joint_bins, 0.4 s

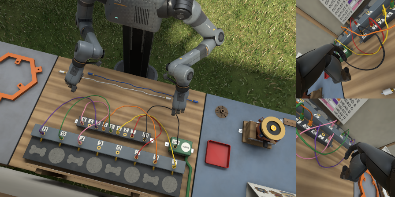R joints -7 18 -28 132 -19 -92 35, 448 -214 145, 1 -17 -99, 98 -21 5, 11, tips 18 27 108, 26 66 109, 6 43 75, -13 40 66. L joints -14 50 -10 137 17 -80 36, 441 329 150, -5 17 -98, -100 -7 4, 12, tips 18 -27 108, 26 -66 109, 6 -43 75, -13 -41 66. Torso joints 766. Base. Camera 877 175 1236, -38 0 -92, -22 97 9

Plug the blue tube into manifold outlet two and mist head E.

97 144 78 124 51 124 153 30 128 128 128 128 128 128 128 128 128 128 128 128 67 125 133 126 46 160 142 32 128 128 128 128 128 128 128 128 128 128 128 128 128 128 128 128
